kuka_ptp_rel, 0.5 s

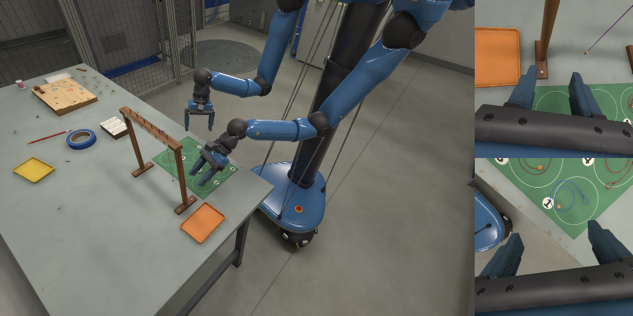R joints 11 6 110 6 -106 108, 496 -272 80, 20 7 -98, 88 -45 15, 94. L joints -28 22 79 -19 -57 -150, 672 -32 93, 73 -8 -68, -6 -100 6, 47. Torso joints 645. Camera 975 448 771, -50 -49 -71, -74 67 7

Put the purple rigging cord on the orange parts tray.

L: PTP_REL {A1 -2.93, A2 3.98, A3 -9.29, A4 -4.15, A5 9.19, A6 -0.34}
